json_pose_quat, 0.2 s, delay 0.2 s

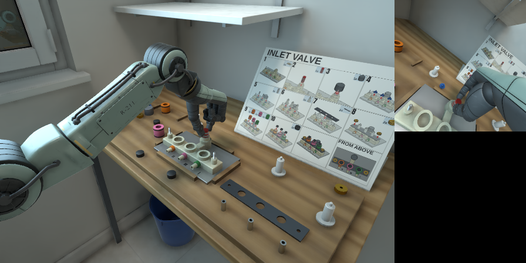R 426 -434 92, 4 -5 -100, 62 -78 6, 4, tips 19 39 149, 21 72 150, 8 53 80, -14 50 71. Base. Camera -176 -351 448, 85 -8 -52, -11 -99 -2
{"arm": {"position": [0.426, -0.434, 0.092], "rotation": [0.029, 0.944, 0.328, 0.013], "gripper": 0.004, "thumb": [0.019, 0.039, 0.149], "index": [0.021, 0.072, 0.150], "middle": [0.008, 0.053, 0.080], "ring": [-0.014, 0.050, 0.071]}, "base": [0.000, 0.000, 0.000]}

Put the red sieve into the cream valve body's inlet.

{"arm": {"position": [0.425, -0.434, 0.082], "rotation": [0.030, 0.944, 0.327, 0.013], "thumb": [0.019, 0.038, 0.149], "index": [0.021, 0.073, 0.150]}, "base": [0.000, 0.000, 0.001]}
